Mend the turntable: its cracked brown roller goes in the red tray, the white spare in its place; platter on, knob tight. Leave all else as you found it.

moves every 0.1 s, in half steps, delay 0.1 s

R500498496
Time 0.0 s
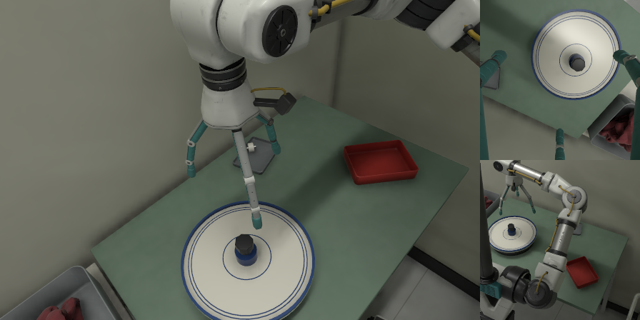C545 R488604341500600500429500429175t500404700i583548700m417548700e568547383

B496503500
B486510500
B474519500
B464527500
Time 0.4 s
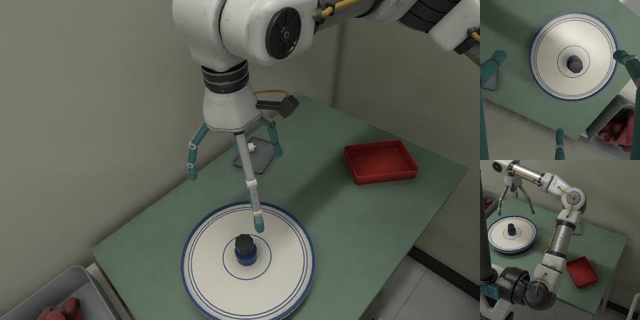C545 R490605337500600499429500429175t500404700i583548700m417548700e569547381

B457532500
B456533500
B461529500
B470521500
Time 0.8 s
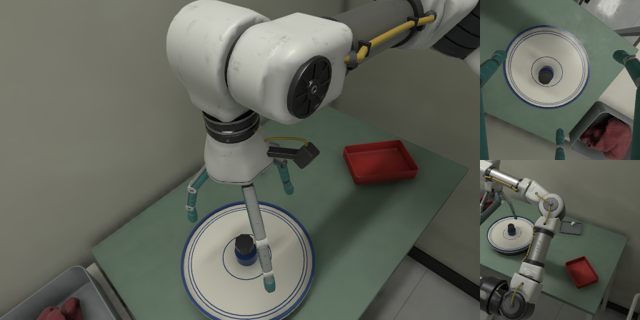C545 R492604313500600500429500429175t500404700i583548700m417548700e571547358

B481512500
hold
hold
hold
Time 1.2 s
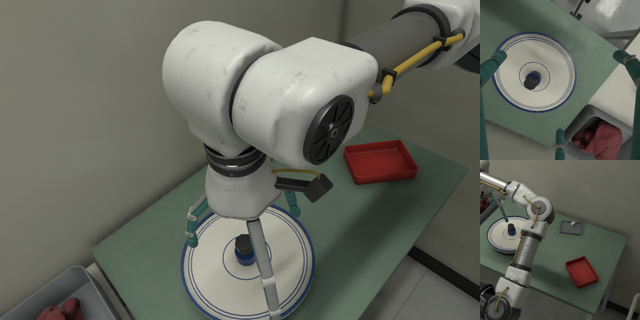C545 R493604305500600500429501429175t500404700i583548700m417548700e574547349

hold
hold
hold
hold
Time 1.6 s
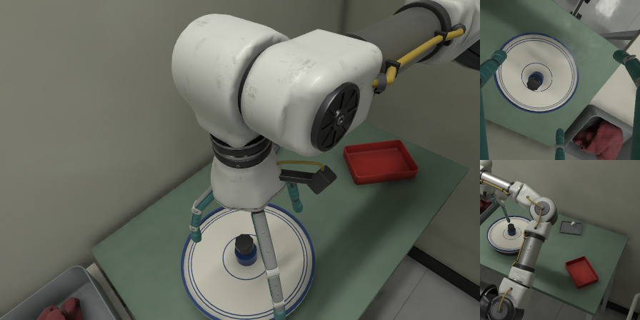C545 R494604306500600500429500429175t500404700i583548700m417548700e574547349

hold
hold
hold
R498504504500524500500t500504500i496498500m504498500
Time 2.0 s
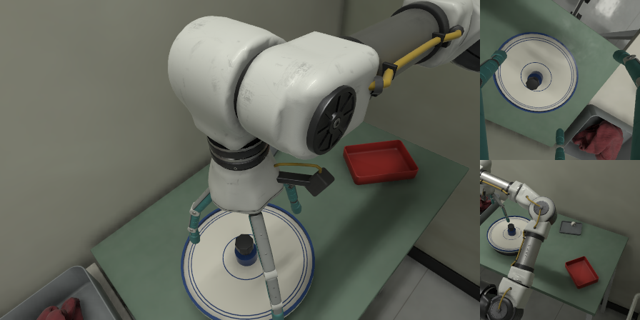C545 R494604306500600500429500429175t500404700i583548700m417548700e573547349

R496512510500550500500t500510500i491495500m508495500
R493520518500582500500t500512500i490494500m510494500e508490500
R493526522500602500500t500511500i491494500m510495500e510484498
R491528526500614500500t500511500i490495500m510495500e510482496
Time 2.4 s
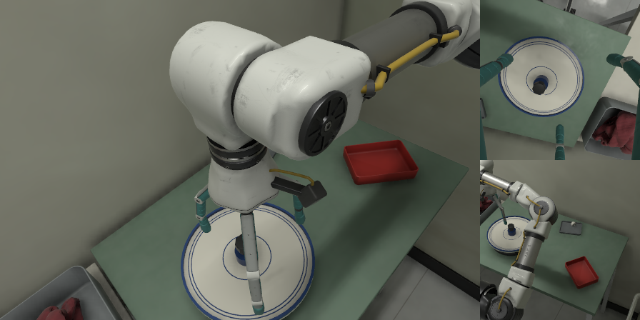C545 R493607308500600500412500453156t500415700i573542700m427542700e574546349

R491530526500618500500t500511500i490495500m509495500e510480494
R491530528500620500500t500511500i490495500m509494500
R491530528500622500500t500511500i491494500m509494500
R489530528500622500500t500511500i491494500m509494500e504484490
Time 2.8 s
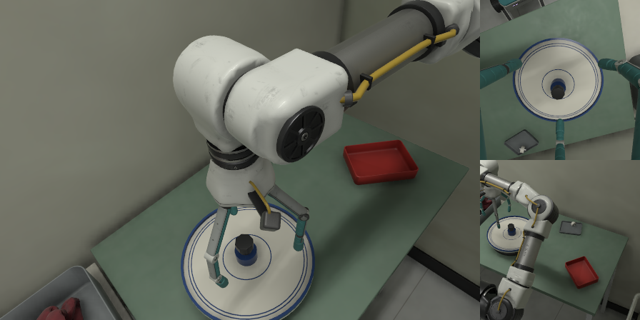C545 R491612313500600500402500519128t500430700i561536700m438536700e576543348

R489530528500622500500t500511500i490494500m510495500e503482486
R489530526502622500500t500511500i490494500m510495500e501482482
R491530526502622500500t500511500i490494500m510495500e499484482
R491530528500622500500t500511500i490494500m510494500e497484480
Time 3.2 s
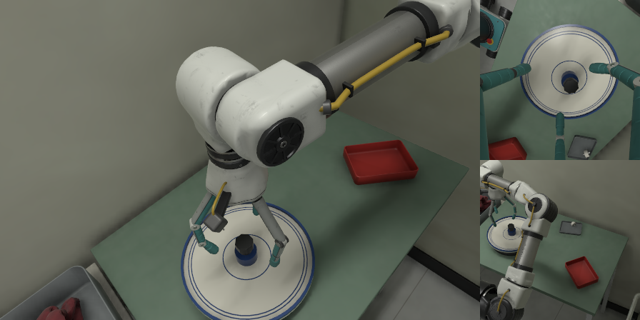C545 R490617318500600500437500578100t500444700i549528700m451529700e577539346

R491530528500622500500t500512500i490494500m510494500e497484480
R491530528500622500500t500512500i490494500m510494500e495486478
R489530528500622500500t500512500i489494500m510494500e491486474
R489532528500622500500t500511500i490494500m510494500
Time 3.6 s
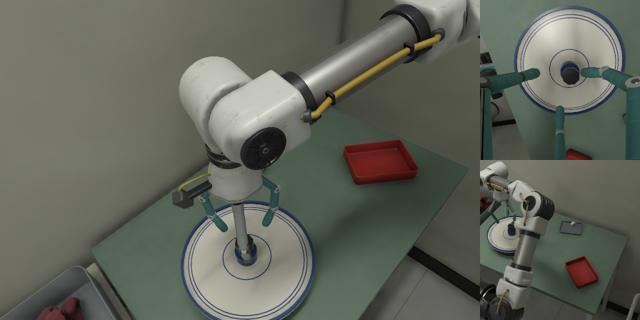C545 R488623323500600499502501600070t500460700i536521700m463521700e577536343

R491532526502616500500t500506500i495498500m505497500
R493534520502590500500t500503500i496498500m505497500
R496536512502562500500t500504499i495497499m505497499
R498528506t500509498i489493497m510494497
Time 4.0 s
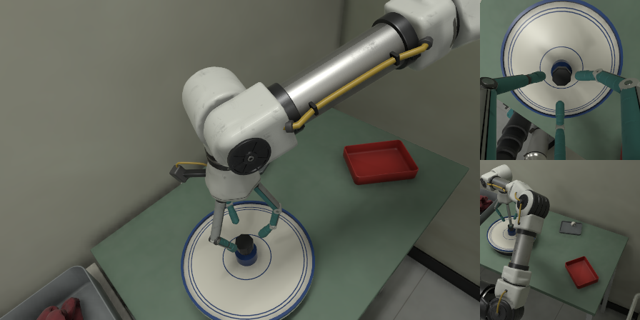C545 R487628328500600500559500581053t500468700i528516700m471517700e576534338

R500516500500514500500t500499500i500500499m501500500
R500504498t500497501i503502501
Rt500495501
Rm498501500
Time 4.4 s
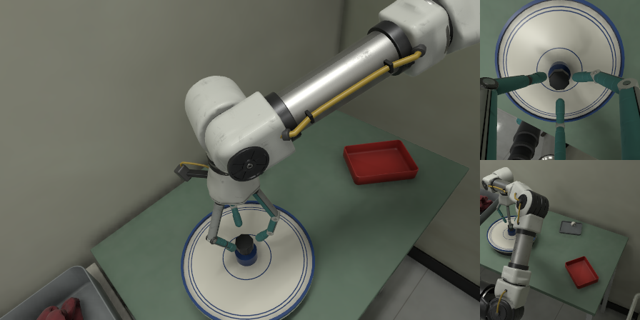C545 R486631329500600500566500575048t500469700i526515699m474515699e575535338

Rm499500500
hold
hold
R500496494
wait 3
R500498496
Re496500494
hold
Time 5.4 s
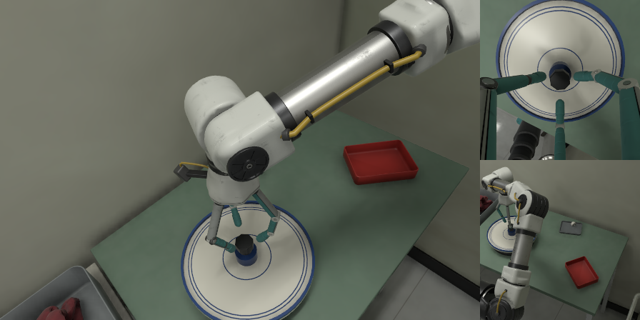C545 R486631328500600500566500575050t500469700i527516700m473516699e575535338

R500506498t500501500m501500500
R500520498
R500536498
R500544498
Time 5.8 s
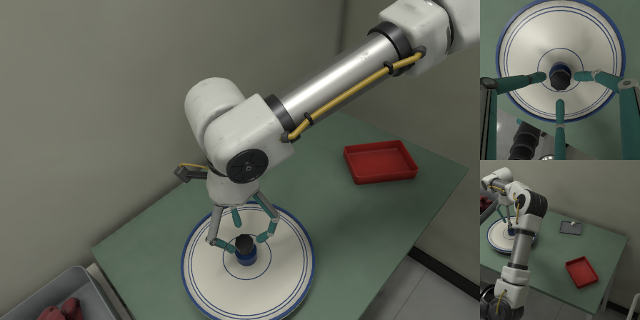C545 R486632328500600500566500575049t500469700i527516700m473516699e575535337

R500538498t500505500i495497500m504497500
R500522498502498502500
R500508498502494502500t500505500m504497500
R500500496500492500500t500505500i495497500m504498500
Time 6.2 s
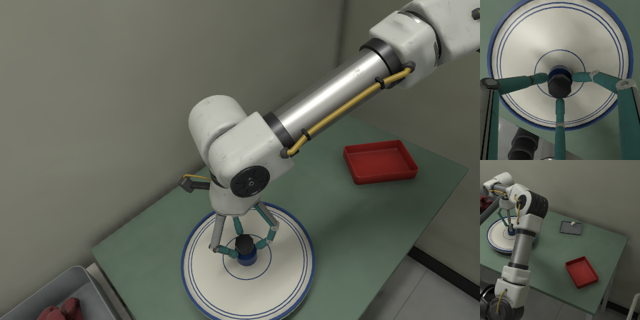C545 R486639328500600500566500575041t500473700i523513700m477514699e573537338

R500498496500484500500t500505500m504498500
R500498498500472500500t500501500i495497500m504498500
R502500498500462500500t500505498i494496498m506497498e501512514
R502500498500454500500t500513496i485490494m517491494
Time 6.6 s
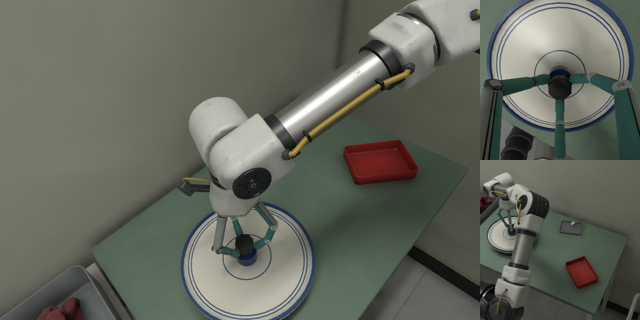C545 R486639328500600500560500580035t500476700i520512700m479512700e573538339

R502500496500436500500t500521493i477485490m526488490
R502498496500410500500t500523492i475481488m530488488e499530532
R502498498500386500500i477479489m531490488
R504498498500370500500i481476490m533493489e502542542
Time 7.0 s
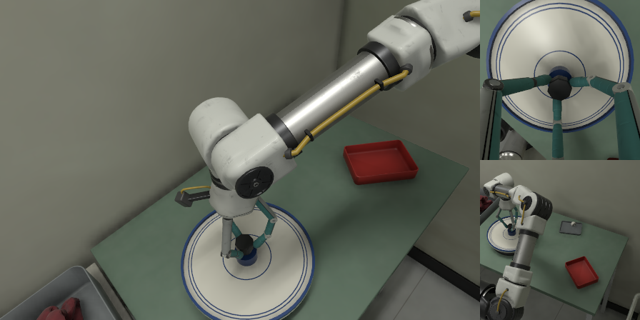C545 R486639328500600500530500596032t500478699i514515699m477507699e574540343

R504498498500364500500i482475490m534494489
R504498498500362500500e497544536
R500498498500360502500t500518495i479482491m524491492
R498498498500360502500t500520494i473484490m523487491
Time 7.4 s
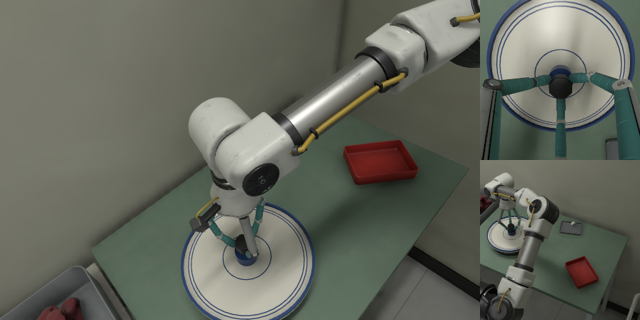C545 R487639328500600500457500590031t500478698i522510699m483513699e574547349

R498498496500360500500t500521493i470484488m523485490e495546528
R498498496500362500500i469483488
R498498496500362500500i471482488e493538518
R500498496500362500500t500518495i475484490m521489492
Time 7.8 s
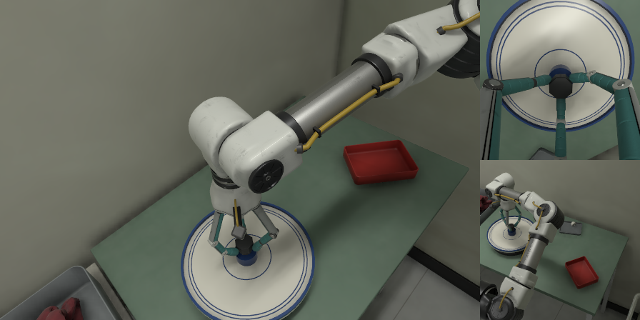C545 R486639329500600500405500532031t500479698i521511699m483512699e574554355

R500498496500360500500t500520494i473483489m524487490e493538516
R500498496500360500500t500514496i479486492m517491494
R500498496500360500500t500515496i478485492m519490493e495534514
R502498496500362500500t500514496i479486492m518491494
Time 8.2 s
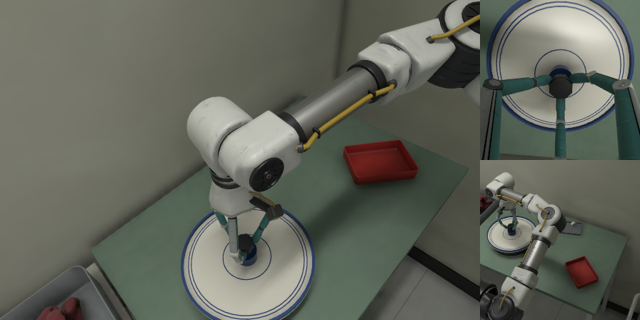C545 R486639329500600499411500455031t500478699i521511699m482512699e573560358

R502498496502362500500t500516495i476485490m521489492
R502498496502362502500t500516496i478486492m519490493e496532512
R502498496500360500500t500518495i475484490m522488491
R502498498500360500500t500520494i473482489m525487490e496528508
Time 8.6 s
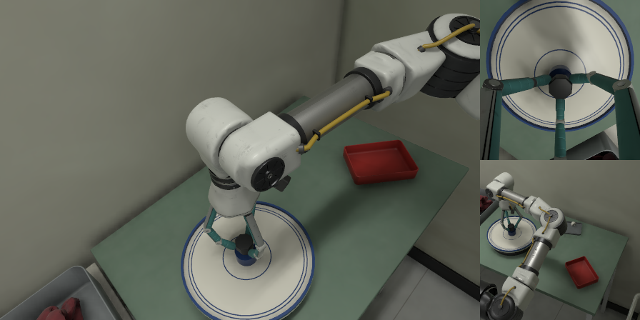C545 R486639328500600500469500405031t500478699i520511699m481511699e573565360

R502498498500360500500t500521493i472481488m528487489
R502498498500362500500e494524504
R502498498500362500500i473481488
R502498498500362500500
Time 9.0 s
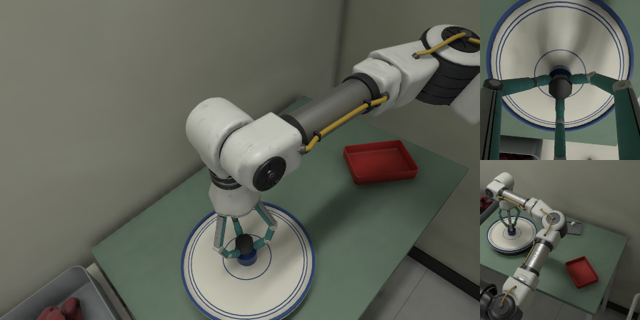C545 R486639328500600500546500411031t500478699i519512699m481511699e572569361

R502498498500362502500e498522506
R502498498500360502500
R502498500502368502500
R502498500502380500500
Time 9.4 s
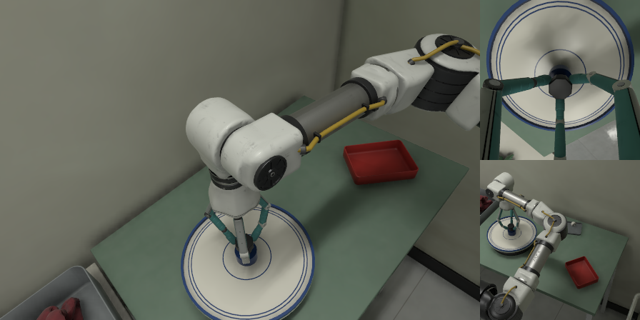C545 R486639328500600499595500470031t500478699i520511699m481511699e572573362

R502498500500408500500e494516500
R502498500500444500500
hold
hold
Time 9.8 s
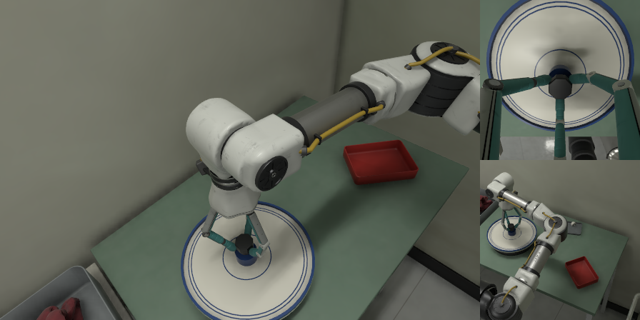C545 R486639328500600500597500526031t500478699i520511699m481511699e571576362

hold
hold
R500498500500500500500t500516496i479486492m521491493
R500498500500498500500t500505499i493495498m507497498
R500498500500502500500t500499500i501500500m499500500
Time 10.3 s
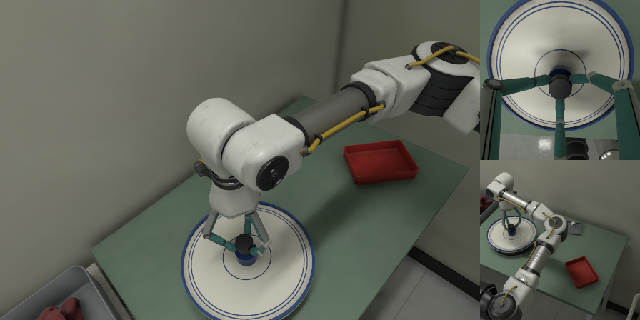C545 R486639328500600500595500530031t500478699i520511699m481511699e572576362

R500498500502512500500t500499500i501501500m499501500
R500498500502540500500t500499500i502501500m499501500
R500498498500570500500t500499500i502501500m499501500e502488498
R500498498500602500500t500495500i505503500m495503500
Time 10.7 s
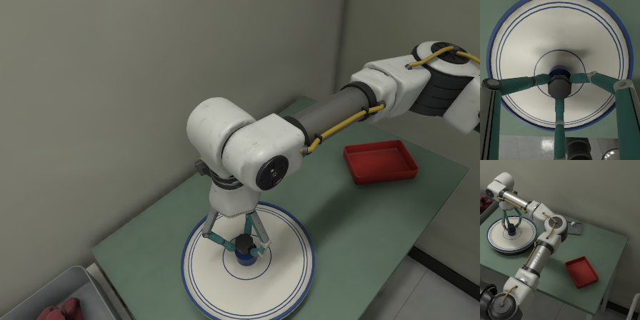C545 R486639328500600500597500524036t500475699i521512699m479512699e572576362

R500498498500622500500t500494500m494503500
R500498496500634500500t500496500m496502500e500480494
R500498496500640500500
R500496496500642500500e500476492
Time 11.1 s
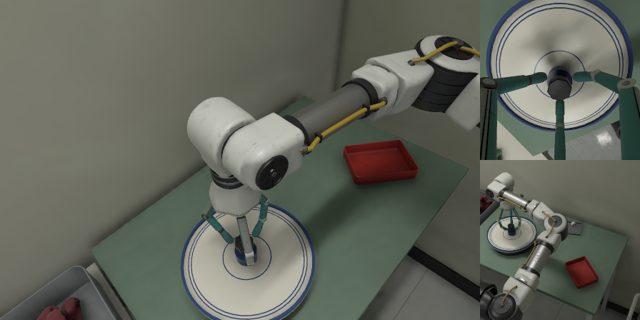C545 R486639329500600500592500462048t500470699i526515699m473515699e572573362

R500498496500642498500
R500498496500642500500e502474492
R500498496500642500500
R500498498500642500500e504472492
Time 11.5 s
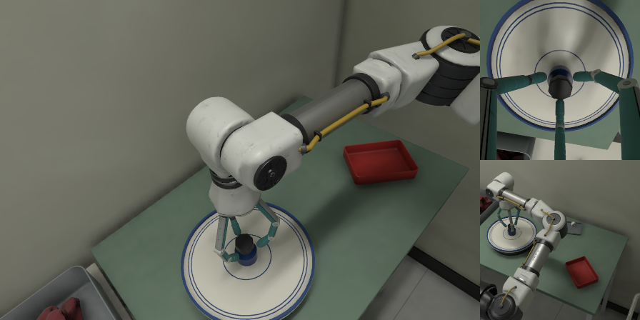C545 R486639328500600500536500407048t500470699i526515699m473515699e572569361

R502498498500642500500
R500498498500642498500e502472490
R500498496500642498500
R500498496500642500500e501470486
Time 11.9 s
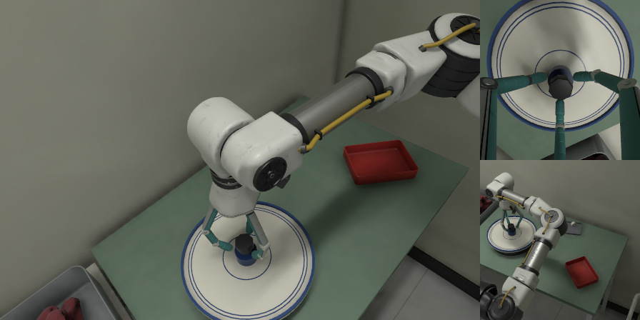C545 R486639328500600500457500410048t500470699i526515699m473515699e573564359

R500498496500642500500
R502498498500642500500e501470486
R500496498500642500500
R500498498500642500500e501468482
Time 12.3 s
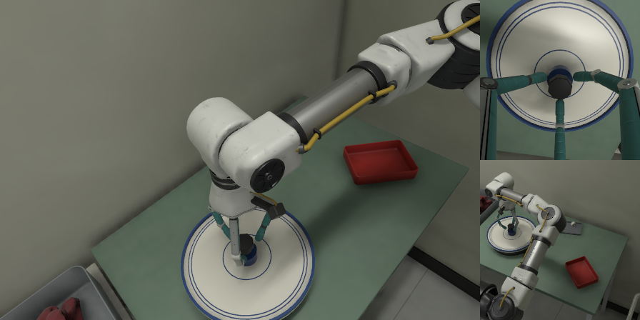C545 R486639328500600500405500468048t500470699i526515699m473515699e574559357

R500498498500642500500e501464478
R500498496500642500500
R500496496500642500500e499462472
R500498496500642500500
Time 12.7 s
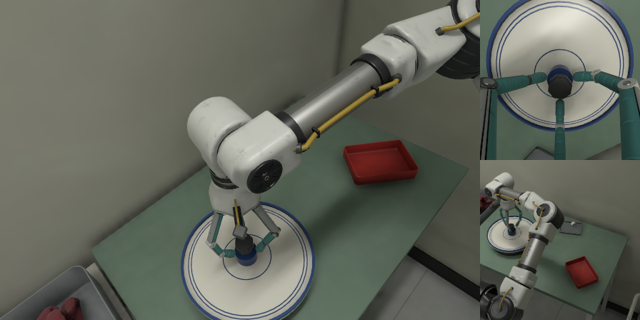C545 R486639328500600500412500547048t500470699i526515699m473515699e574552354

R500498498500642500500e499462468
R502498498500642500500
R500496498500642500500e496460460
R500498498500642500500
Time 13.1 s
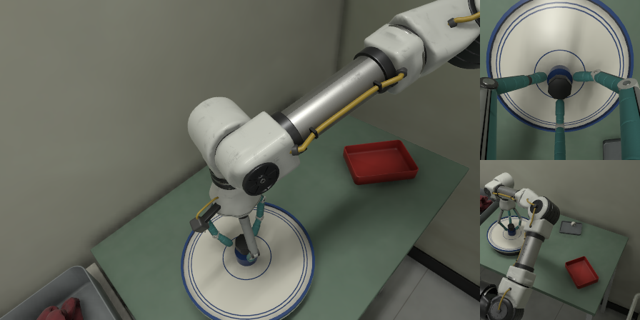C545 R486639328500600500473500596048t500470699i526515699m473515699e574546348

R500498498500638500500e492462452
R500498498500628500500
R500496496500612500500t500502500i498499500m502499500
R502496496500574500500t500504500i496498500m504498500
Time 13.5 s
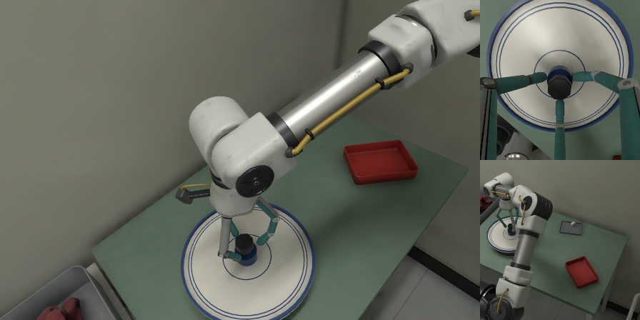C545 R486639328500600500549500587048t500470699i526515699m473515699e574539341

R502498498t500504500
R500498498500508500500t500504500i496498500m504498500
R500498498500490500500t500504500i496498500m504498500
R500498498502460500500t500504500i496498500m504498500e496514512
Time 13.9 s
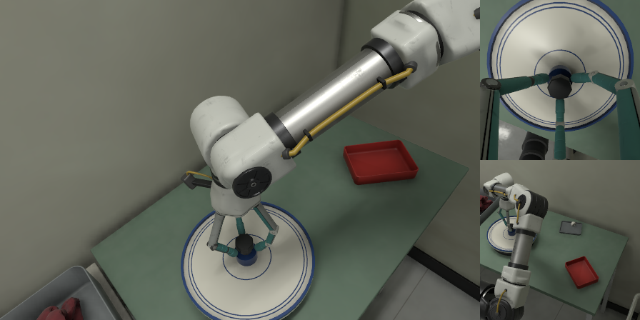C545 R486639328500600500574500567039t500474699i522513699m477513699e573537338

R500498496502430500500t500499500i496497500m504497500
R502498496502398500500t500502499i497497499m504498499e499532536
R502500498500378500500t500508498i492494497m510495497
R500498498500366500500t500513497i486490495m516494495e500544546
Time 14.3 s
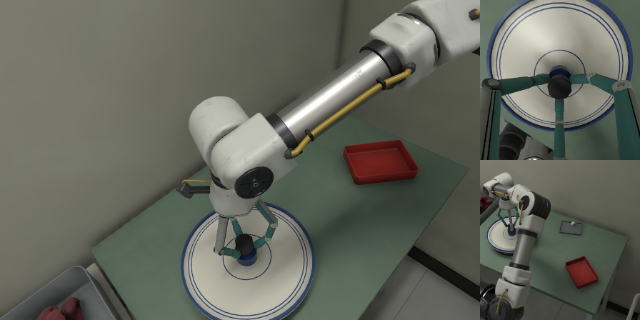C545 R486639328500600500549500587035t500475699i520512700m479511700e574539341

R500498498500360500500t500513497i485489495m516494495
R500498498500358500500e497544538
R500498498500358500500
R500498498500360500500t500511497e497544532
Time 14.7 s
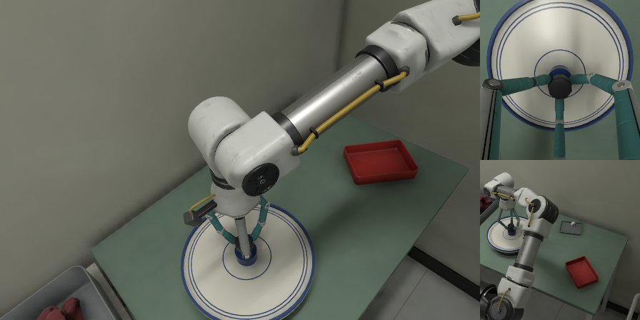C545 R486639328500600500473500596032t500477699i519512699m480511699e574546349

R500498498500360500500
R500498498500360500500e495544526
R500498498500358500500
R500498498500358500500i486488494e495540520
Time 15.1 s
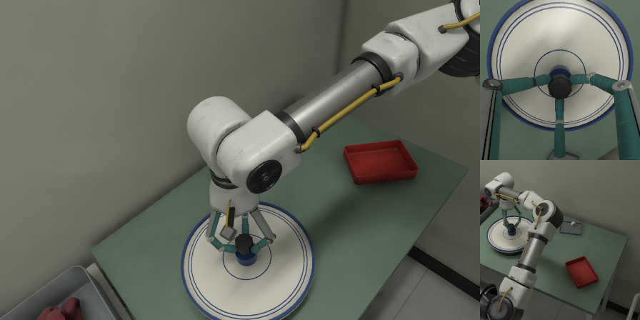C545 R486639328500600500412500548032t500477699i519512699m481511699e574553354

R500498498500358500500
R500498498500358500500e497538516
R500498498500360502500
R502498498500360500500e497534514
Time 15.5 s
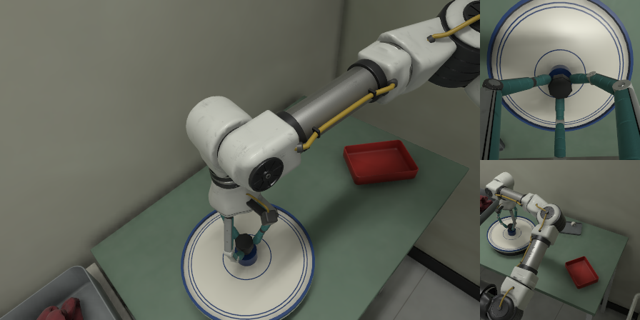C545 R486639328500600500405500469032t500477699i520512699m481511699e573559357

R502498498500360500500
R502498496502358500500e492532508
R500498496500358500500
R502498498500358500500e496528508
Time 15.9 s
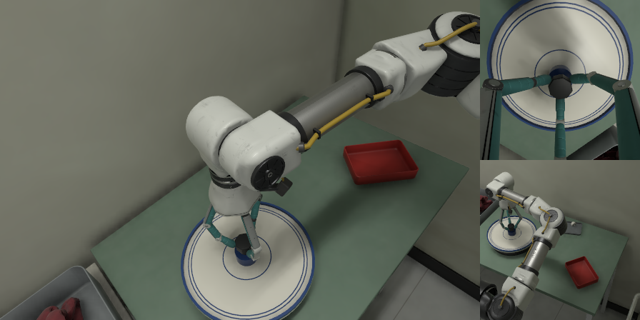C545 R486639328500600500455500410032t500478699i520512699m481511699e573565360

R502498498500358500500
R502498498500358502500e496522506
R502498498500358502500
R502498498500360500500
